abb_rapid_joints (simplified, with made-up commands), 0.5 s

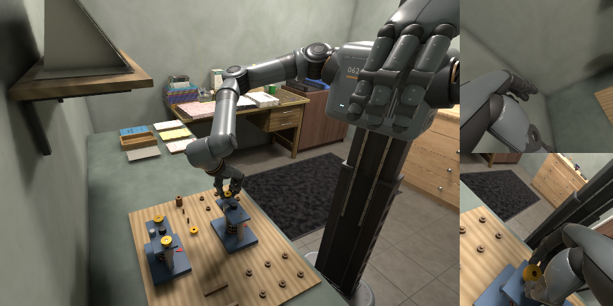R joints 60 53 -73 88 105 -99 -131, 485 -226 156, 1 0 -100, -100 6 -1, 20, tips 16 26 123, 25 64 124, 6 61 123, -14 43 57. L joints 153 73 -131 112 106 -57 56, 578 182 586, 0 0 -100, -100 -1 0, 96, tips 17 13 122, 29 -106 123, 6 -107 125, -18 -107 121. Torso joints 828. Base. Camera 918 281 674, -57 -66 -48, -76 65 1
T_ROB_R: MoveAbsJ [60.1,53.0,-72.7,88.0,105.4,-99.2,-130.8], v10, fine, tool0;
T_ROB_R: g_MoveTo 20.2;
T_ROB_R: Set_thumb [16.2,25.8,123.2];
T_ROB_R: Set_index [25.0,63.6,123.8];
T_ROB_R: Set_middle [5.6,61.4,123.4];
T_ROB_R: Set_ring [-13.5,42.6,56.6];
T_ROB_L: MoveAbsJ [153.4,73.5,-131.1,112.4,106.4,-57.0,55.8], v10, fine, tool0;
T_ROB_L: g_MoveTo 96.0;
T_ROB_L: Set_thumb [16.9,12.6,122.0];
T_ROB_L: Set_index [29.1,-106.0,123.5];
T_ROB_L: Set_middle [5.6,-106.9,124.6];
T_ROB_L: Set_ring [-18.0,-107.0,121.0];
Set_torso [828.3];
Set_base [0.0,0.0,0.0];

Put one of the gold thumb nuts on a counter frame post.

T_ROB_R: MoveAbsJ [50.3,69.1,-66.2,97.5,117.7,-66.3,-87.0], v150, fine, tool0;
T_ROB_R: g_MoveTo 5.7;
T_ROB_R: Set_thumb [18.4,43.2,118.8];
T_ROB_R: Set_index [24.0,56.3,121.7];
T_ROB_R: Set_middle [5.6,54.8,121.1];
T_ROB_R: Set_ring [-13.5,43.1,56.7];
T_ROB_L: MoveAbsJ [153.5,73.5,-131.0,112.3,106.5,-57.2,55.7], v10, fine, tool0;
